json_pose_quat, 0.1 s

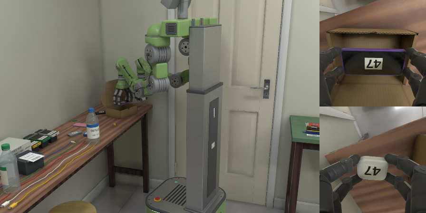R 461 -197 79, 1 0 -100, 11 99 0, 38, tips 19 -27 146, 18 27 146, -18 27 146, -18 -26 146. L 482 -4 98, 0 0 -100, 11 99 0, 104, tips 19 62 148, 18 -59 147, -18 -59 147, -18 62 147. Base. Camera -864 1759 704, 49 -82 -28, -86 -51 -1
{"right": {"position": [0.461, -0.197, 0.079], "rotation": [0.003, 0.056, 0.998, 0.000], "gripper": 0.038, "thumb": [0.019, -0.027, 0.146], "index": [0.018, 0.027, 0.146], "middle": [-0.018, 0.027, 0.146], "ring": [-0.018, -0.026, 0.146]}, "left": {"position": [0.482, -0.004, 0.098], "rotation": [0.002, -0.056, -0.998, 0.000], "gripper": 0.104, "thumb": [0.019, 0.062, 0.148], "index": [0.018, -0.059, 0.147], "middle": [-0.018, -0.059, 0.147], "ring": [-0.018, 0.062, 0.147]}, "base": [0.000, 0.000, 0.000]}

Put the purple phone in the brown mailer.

{"right": {"gripper": 0.023, "thumb": [0.018, -0.016, 0.143], "index": [0.021, 0.013, 0.142], "middle": [-0.015, 0.013, 0.142], "ring": [-0.015, -0.014, 0.142]}, "left": {"position": [0.483, -0.004, 0.097], "gripper": 0.090, "thumb": [0.019, 0.049, 0.150], "index": [0.018, -0.033, 0.148], "middle": [-0.018, -0.032, 0.148], "ring": [-0.018, 0.032, 0.148]}}
